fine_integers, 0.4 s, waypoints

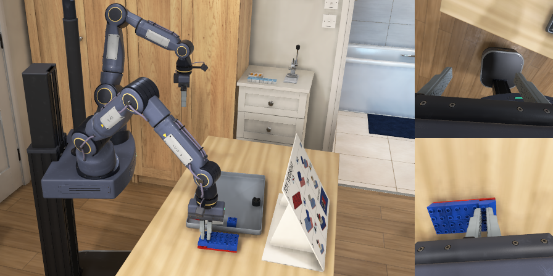R 460 -473 865, 0 0 -100, -99 16 0, 8. L 375 234 1069, 0 0 -100, 0 -100 0, 110. Camera 413 -1752 1798, 3 91 -42, 100 -2 2
46047,-47349,86458,-20287,23938,1,844,37518,23376,106886,-31406,1,28,11000

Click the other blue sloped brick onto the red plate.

46072,-47323,86258,-20333,23890,-1,34,37474,23406,106890,-31421,-30,25,11000
